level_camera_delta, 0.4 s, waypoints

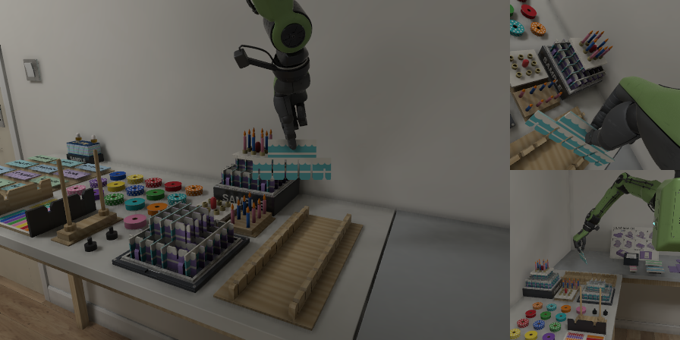R 72 152 682, 17 98 -13, 2 13 99, 0, tips 15 41 125, 16 54 126, 7 43 67, -10 41 59. Base. Camera 367, 0 29 96, 100 0 0

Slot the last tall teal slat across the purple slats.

R453524476497467507500t501507498i501493498m500500500 B500500500
